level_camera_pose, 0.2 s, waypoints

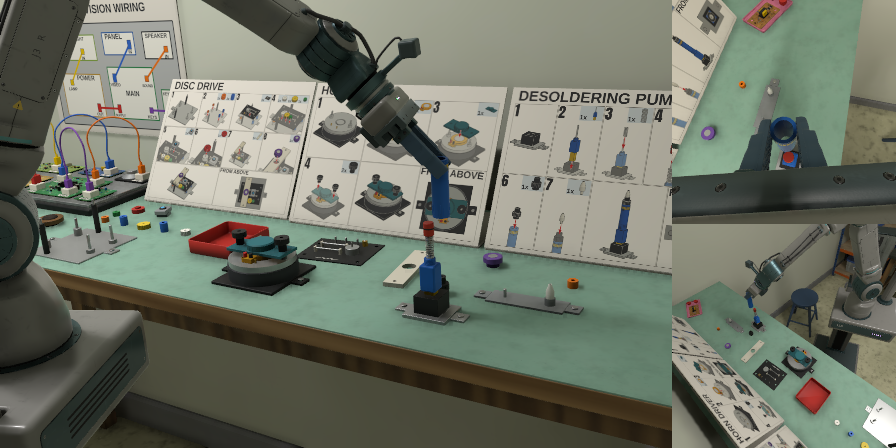R 122 288 1074, 65 74 -16, -25 1 -97, 24. Base. Camera 518, -2 32 95, 100 8 0
R531572519565574484475501403024 B500500500

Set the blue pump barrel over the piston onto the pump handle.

R528572519565574484475501403000
